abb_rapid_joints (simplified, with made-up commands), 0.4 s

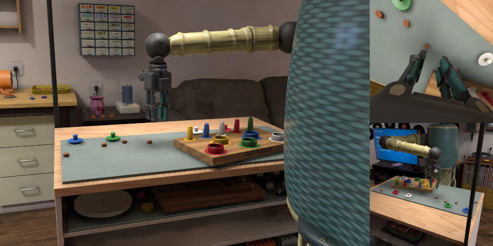R joints 93 28 84 96 93 85 -108, 754 3 113, -1 0 -100, -6 -100 0, 34. Torso joints 612. Camera -240 675 380, 76 -61 -24, -62 -79 2
MoveAbsJ [93.3,27.5,84.0,96.3,93.1,85.2,-108.0], v10, fine, tool0;
g_MoveTo 34.1;
Set_torso [611.9];

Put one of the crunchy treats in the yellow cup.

MoveAbsJ [89.9,23.9,82.7,90.1,90.0,82.2,-110.2], v200, fine, tool0;
Set_torso [613.5];
